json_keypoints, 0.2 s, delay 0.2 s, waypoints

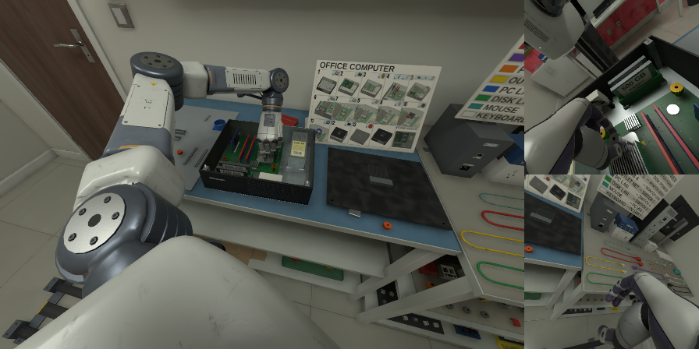R 423 -268 186, 0 0 -100, 100 0 0, 37, tips 15 20 124, 24 73 125, 6 73 125, -10 40 66, -22 39 60. L 466 405 63, 1 -2 -100, 80 61 0, 5, tips 17 -32 124, 15 -61 126, 7 -44 62, -10 -43 56, -22 -42 51. Base. Head 45 48. Camera 105 56 507, 47 48 -74, 71 -70 0
{"right": {"points": [423.0, -267.9, 306.5, 393.9, -268.2, 186.6, 451.3, -268.2, 186.4], "thumb": [14.5, 20.4, 124.0], "index": [23.9, 72.6, 125.2], "middle": [6.4, 72.9, 125.1], "ring": [-9.9, 40.0, 66.0], "little": [-21.6, 39.0, 59.6]}, "left": {"points": [464.6, 407.0, 182.6, 476.4, 412.8, 62.7, 456.4, 397.6, 62.6], "thumb": [17.5, -32.5, 124.1], "index": [15.4, -60.5, 125.7], "middle": [6.9, -44.4, 62.5], "ring": [-10.4, -42.5, 56.1], "little": [-21.7, -41.5, 51.4]}, "base": [0.0, 0.0, 0.000], "head": [0.789, 0.837]}

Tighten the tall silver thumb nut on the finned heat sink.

{"right": {"points": [421.9, -268.4, 306.3, 393.4, -269.2, 186.3, 450.8, -268.5, 186.4], "thumb": [14.6, 20.3, 124.0], "index": [23.7, 72.8, 125.0], "middle": [6.4, 73.1, 125.2], "ring": [-10.0, 40.2, 65.5], "little": [-21.3, 39.1, 59.3]}, "left": {"points": [466.9, 407.3, 193.4, 479.0, 407.7, 73.4, 455.1, 404.6, 73.4], "thumb": [17.5, -30.6, 124.0], "index": [15.4, -61.8, 125.7], "middle": [6.8, -44.5, 62.4], "ring": [-10.6, -42.8, 55.7], "little": [-20.8, -40.5, 52.1]}, "base": [-0.1, 0.1, 0.000], "head": [0.787, 0.837]}
